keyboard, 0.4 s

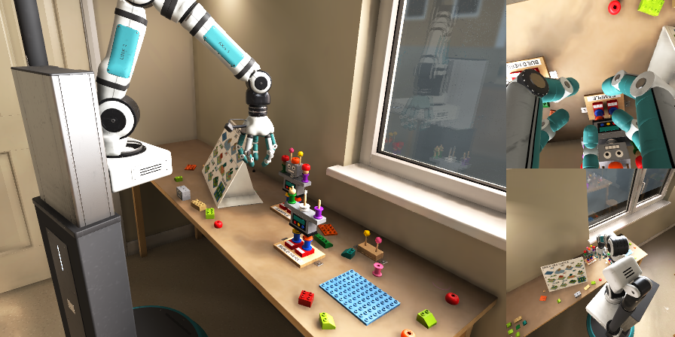R 18 364 1054, 0 100 -1, 50 1 87, 52, tips 0 -34 146, 32 -10 146, 20 28 146, -20 27 146, -32 -11 146. Base. Camera 619, 0 35 94, 100 -1 0

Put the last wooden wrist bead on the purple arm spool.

> a70 f15 w90 q4 x1
